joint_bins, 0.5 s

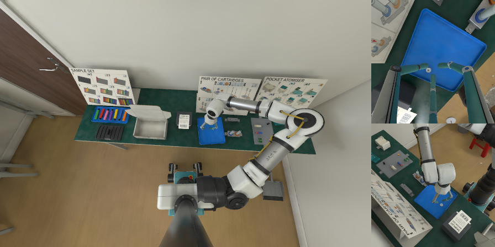R joints -41 138 39 115 -69 62 55, 464 -177 52, -1 -1 -100, -100 3 1, 30, tips 0 -22 199, 18 11 200, -18 10 200. Torso joints 244. Base. Camera 155 -8 941, 36 0 -93, -2 -100 0

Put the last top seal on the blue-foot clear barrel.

116 135 136 124 123 126 136 44 128 128 128 128 128 128 128 128 128 128 128 128 128
